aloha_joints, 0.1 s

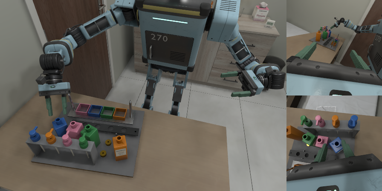R joints 74 49 -48 82 -111 61 -5, 657 -339 974, 57 29 -77, 45 -89 0, 46. L joints -4 36 36 122 -54 77 -59, 331 324 1052, 38 -92 -7, -92 -39 8, 110. Torso joints 468. Base. Camera 1041 139 1560, -70 -20 -69, -30 95 3
[-0.062, 0.635, 0.634, 2.124, -0.943, 1.339, -1.034, 1.00, 1.292, 0.857, -0.833, 1.426, -1.930, 1.063, -0.091, 0.42, 0.468, 0.000, 0.000, 0.000]

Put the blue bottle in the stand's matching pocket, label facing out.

[-0.061, 0.635, 0.633, 2.124, -0.943, 1.339, -1.034, 1.00, 1.285, 0.842, -0.837, 1.393, -1.931, 1.044, -0.114, 0.42, 0.468, 0.000, 0.000, 0.000]
